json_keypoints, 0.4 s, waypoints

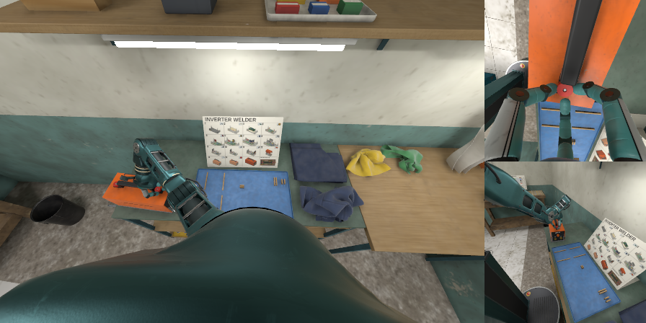R 315 443 148, 0 0 -100, 97 -26 0, 25, tips 0 -23 152, 20 11 151, -14 8 151. Base. Camera 98 14 844, 53 10 -84, 19 -98 0
{"arm": {"points": [315.0, 442.7, 267.6, 293.2, 448.3, 147.7, 336.2, 436.9, 147.6], "thumb": [0.0, -23.1, 152.0], "index": [19.8, 11.4, 151.2], "middle": [-13.6, 7.9, 150.7]}, "base": [0.0, 0.0, 0.000]}

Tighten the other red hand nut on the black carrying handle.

{"arm": {"points": [307.4, 443.7, 268.2, 300.1, 453.8, 148.2, 313.9, 433.0, 148.2], "thumb": [0.0, -20.5, 150.4], "index": [16.1, 9.5, 149.9], "middle": [-9.0, 5.2, 149.7]}}
